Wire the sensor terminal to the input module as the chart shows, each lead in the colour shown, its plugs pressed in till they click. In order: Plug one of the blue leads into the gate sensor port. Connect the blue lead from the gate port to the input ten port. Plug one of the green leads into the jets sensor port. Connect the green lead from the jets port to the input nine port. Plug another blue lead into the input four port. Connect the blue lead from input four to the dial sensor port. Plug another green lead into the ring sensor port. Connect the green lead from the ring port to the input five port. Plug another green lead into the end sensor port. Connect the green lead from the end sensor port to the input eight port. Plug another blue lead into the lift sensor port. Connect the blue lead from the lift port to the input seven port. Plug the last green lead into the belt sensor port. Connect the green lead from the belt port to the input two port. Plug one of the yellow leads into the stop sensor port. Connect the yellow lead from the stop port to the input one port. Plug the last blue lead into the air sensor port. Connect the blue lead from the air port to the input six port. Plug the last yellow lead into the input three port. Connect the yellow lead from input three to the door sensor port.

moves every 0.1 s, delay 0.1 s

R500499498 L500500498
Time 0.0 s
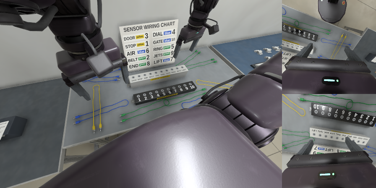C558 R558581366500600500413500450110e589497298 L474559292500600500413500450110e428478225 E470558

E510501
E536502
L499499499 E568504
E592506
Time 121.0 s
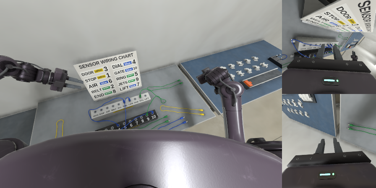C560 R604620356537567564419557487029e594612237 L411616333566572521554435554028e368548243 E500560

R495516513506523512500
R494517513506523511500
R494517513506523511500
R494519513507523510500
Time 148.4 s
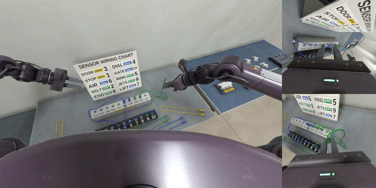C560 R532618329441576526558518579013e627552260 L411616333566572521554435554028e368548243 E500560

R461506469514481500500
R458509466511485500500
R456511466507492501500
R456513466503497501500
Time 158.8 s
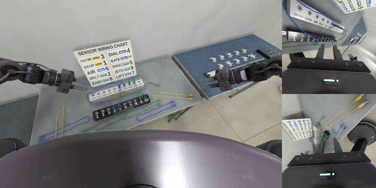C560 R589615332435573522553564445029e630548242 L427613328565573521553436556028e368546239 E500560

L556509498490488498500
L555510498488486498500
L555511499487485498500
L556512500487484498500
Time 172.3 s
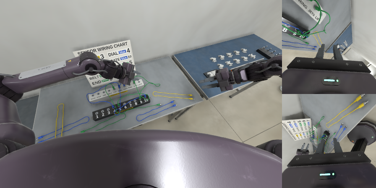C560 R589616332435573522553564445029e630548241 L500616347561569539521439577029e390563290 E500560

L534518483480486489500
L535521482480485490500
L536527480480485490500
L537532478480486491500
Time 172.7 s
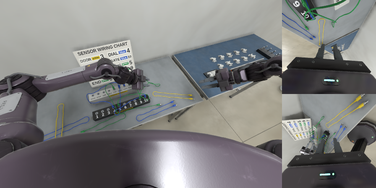C560 R589616332435573522553564445029e630548241 L514624341564570532497461592029e398570294 E500560

L534536477482488493500e528527505
L532540477484489494500e527527501
L527545480488491495500e525529496
L521547483491494496500e522527493
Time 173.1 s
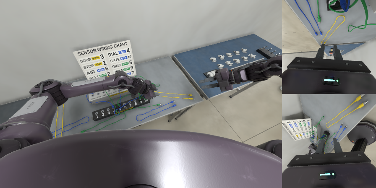C560 R589616332435573522553564445029e630548241 L530640332566571524475490596029e410583296 E500560

L512543489495497498500e517521493
L505536493e512515494
L500521496
L499506499
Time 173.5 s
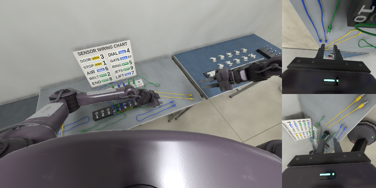C560 R589616332435573522553564445029e630548241 L537660327567571521469500595029e417593293 E500560

L498500500
hold
L499500499500500501495
L498505498499503505500
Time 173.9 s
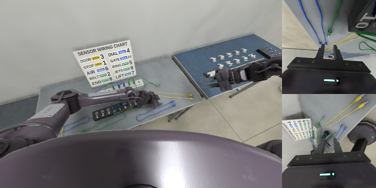C560 R589616332435573522553564445029e630548241 L537662327567571521470500595029e418593293 E500560

L497511497498507509500
L497514497497508510500
L497514497497508510500
L498512498498505506500
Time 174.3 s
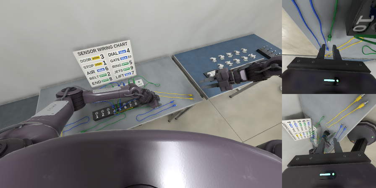C560 R589616332435573522553564445029e630548241 L536667326559579513479500598024e423592296 E500560

L498509499500501502500
L498508498
L499508498
L499508499
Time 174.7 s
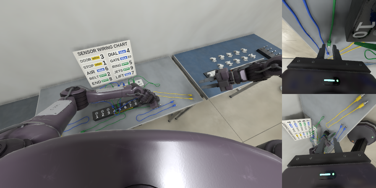C560 R589616332435573522553564445029e630548241 L535671326557582511481500598024e426592297 E500560

L499507499
L499505499
L499502499
L499502499
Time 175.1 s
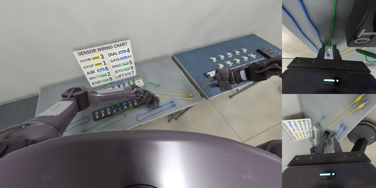C560 R589616332435573522553564445029e630548241 L536674326557582511481500598024e427593296 E500560

hold
L500501499500500500477
hold
hold
hold
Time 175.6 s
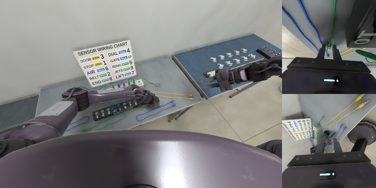C560 R589616332435573522553564445029e630548241 L536674326557582510482500598024e428593296 E500560

hold
hold
L499500499
hold
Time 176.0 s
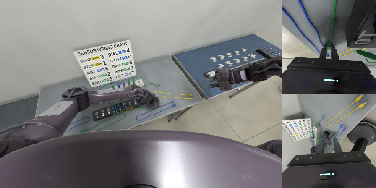C560 R589616332435573522553564445029e630548241 L536674326557582511482500598013e428593296 E500560

hold
L498484500
L497467501e494486509
L495453505501501501500
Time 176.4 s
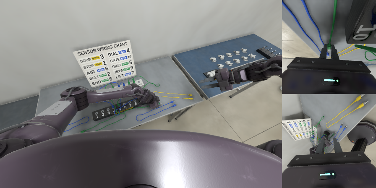C560 R589616332435573522553564445029e630548241 L535667326557582511481500598013e425590298 E500560

L492447508503502501500
L487445511506504502500
L484446514509506503500
L481448516512509504500e488468511
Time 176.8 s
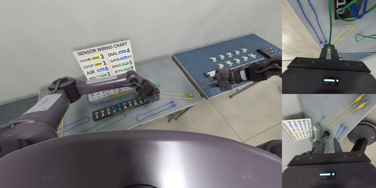C560 R589615332435573522553564445029e630548241 L530644331555582515487490599013e419580302 E500560

L478450518515511506500e487465510
L476455518518512508500e487467507
L475461517520514509500
L476468514520514510500
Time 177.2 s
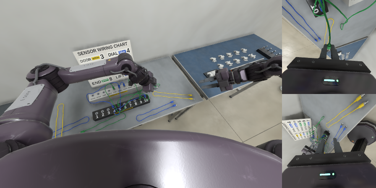C560 R589616332435573522553564445029e630548241 L520624339550582527508464593013e412565305 E500560

L477474512520514511500
L478479509519514512500
L479483507518514513500
L480487505518513514500
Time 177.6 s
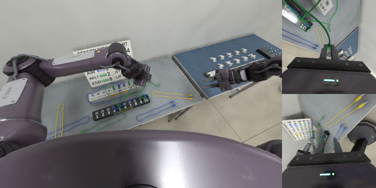C560 R589616332435573522553564445029e630548241 L511615344542581541535443574013e407557304 E500560

L480491503518513515500
L481495501517513516500
L482497499517513516500
L483500497516512517500e500489501
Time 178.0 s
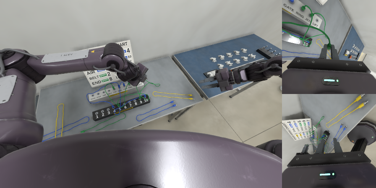C560 R589616332435573522553564445029e630548241 L504612345534577553559438552013e405553303 E500560

L483503494515512518500
L485507492515512518500
L485511490514512519500
L486515488513511520500
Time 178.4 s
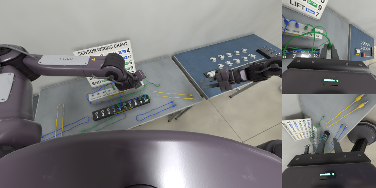C560 R589616332435573522553564445029e630548241 L496616342524571567585452521013e406549304 E500560

L486519486513510520500
L487526483513510521500
L488533481512509522500e533520514
L490541479510508520500e532536508
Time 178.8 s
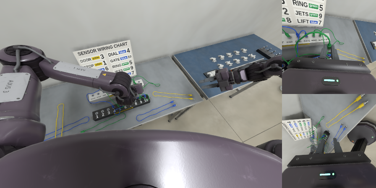C560 R589616332435573522553564445029e630548241 L491625337515564576597476502013e411551307 E500560

L493547479508506517500e520552499
L495549481505504512500e517535498
L496545485503502506500e525507505
L497536491501501502500e532492509
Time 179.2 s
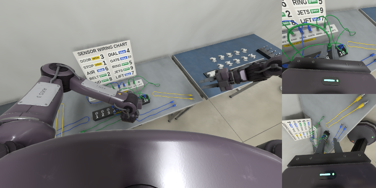C560 R589616332435573522553564445029e630548241 L489646329507558581600499492013e422569307 E500560

L499526496500501501500
L499514498
L499504499
hold
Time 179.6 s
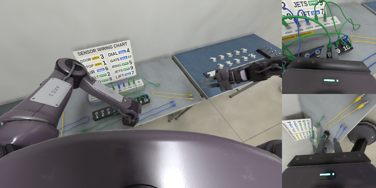C560 R589616332435573522553564445029e629548241 L488656328507557582600500491013e432567310 E500560

hold
hold
hold
hold
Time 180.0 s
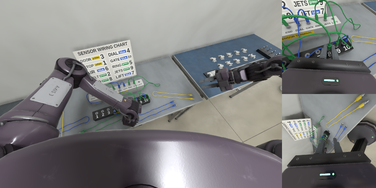C560 R589615332435573522553564445029e630548241 L488656328507557582600500491013e433566310 E500560

L500499498
hold
hold
hold
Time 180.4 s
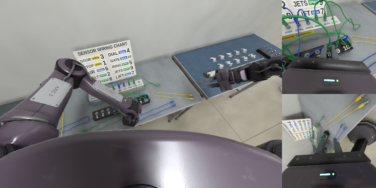C560 R589616332435573522553564445029e630548241 L488656327507557582600500491013e432567310 E500560

hold
L499503500
L498507502
L497506504
L497504506
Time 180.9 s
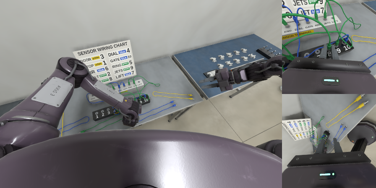C560 R589616332435573522553564445029e630548241 L488658328507557582600500491013e435566311 E500560

L496502506
L497500505
L498500501
L499501498
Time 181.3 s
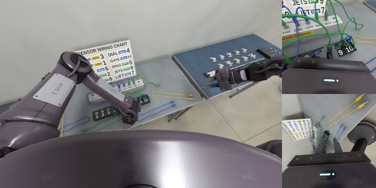C560 R589616332435573522553564445029e630548241 L487659331507557582600500491013e438561312 E500560

L500504497
L500507498
L499509498
L499510497
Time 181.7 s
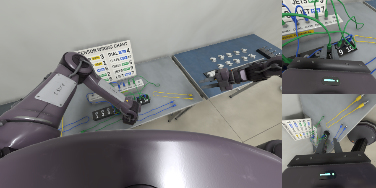C560 R589615332435573522553564445029e630548242 L487660331507557582600500491013e440562312 E500560

L499511497
L499511496498500500500
L499510496
hold
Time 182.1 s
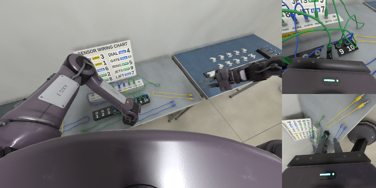C560 R589616333435573522553564445029e630548242 L487662331507555583600500491013e441564312 E500560

L499506497
L499501499
L499500499
hold
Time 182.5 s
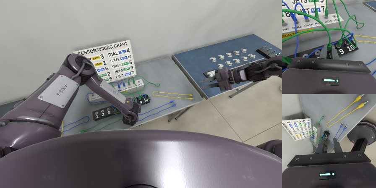C560 R589616333435573522553564445029e630548242 L487662331507556582600500491013e441563312 E500560

hold
hold
L499500498500500500516
hold
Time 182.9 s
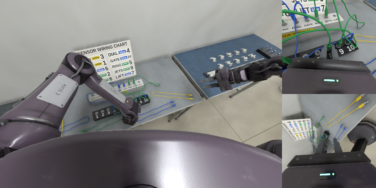C560 R589615332435573522553564445029e630548241 L487662331507557582600500491013e441562312 E500560

hold
hold
hold
hold
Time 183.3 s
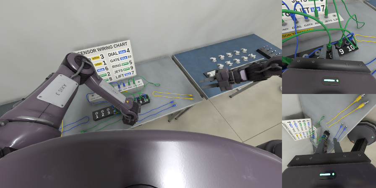C560 R589615332435573522553564445029e630548241 L487662331507557582600500491023e441563312 E500560

L500497497
L499488487
L497477478
L499463483500500499500
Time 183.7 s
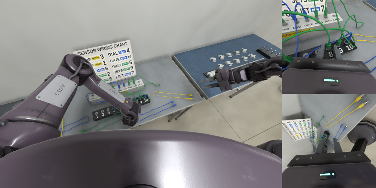C560 R589616332435573522553564445029e629548241 L487660328507557582600500491029e436565311 E500560

L501452494500499497500
L506448506498497492500
L512449514496494485500
L517455518494492480500e475501487
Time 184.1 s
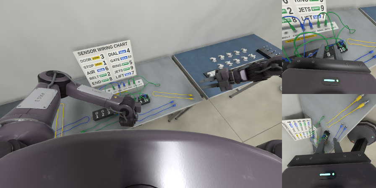C560 R589615332435573522553564445029e630548242 L490638327510559580599491495029e411576301 E500560

L520464518493491478500e484501492
L522471517492491477500e494502497
L521477515491491477500e499503499
L522482513490490477500e503505500
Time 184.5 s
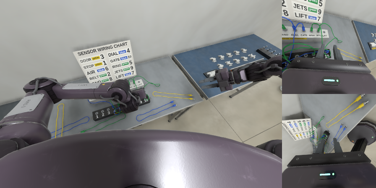C560 R589616332435573522553564445029e630548241 L498624335520564574590459511029e407578297 E500560

L523486512490490477500
L523490510489490478500
L523492508488489479500
L524495506487489480500
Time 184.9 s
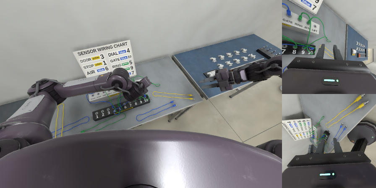C560 R589616332435573522553564445029e630548241 L509619340531568567568435534029e411582297 E500560

L524497506487489480500
L524500504486489480500
L525502502485489481500
L526504501485488482500
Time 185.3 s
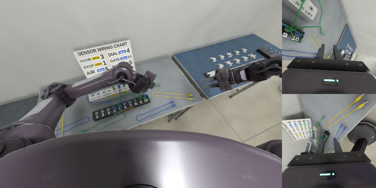C560 R589616332435573522553564445029e630548241 L519618343540570559543429555029e415587296 E500560

L526506500484488483500
L527509497484489483500
L528511496483488483500
L529514494482488484500
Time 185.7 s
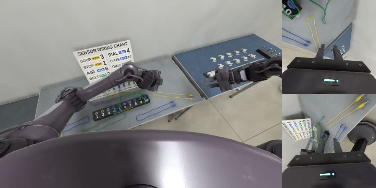C560 R589616332435573522553564445029e630548241 L533622343550572548509440580029e426596293 E500560

L530516493482488485500
L531520491482488486500
L531524488482488486500
L532531486481489487500
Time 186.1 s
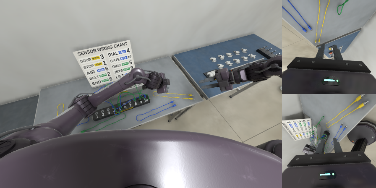C560 R589616332435573522553564445029e630548241 L545629340557572539485463592029e434601290 E500560

L532537484482490488500
L528543484485491491500
L522546485489493494500
L514543489494496496500
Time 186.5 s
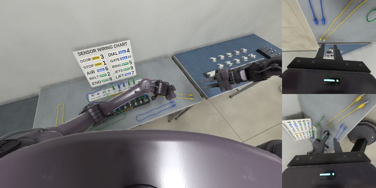C560 R588616332435573522553564445029e629548241 L559646334564571529465493594029e444608282 E500560

L506536494e508502497
L501521497
hold
hold
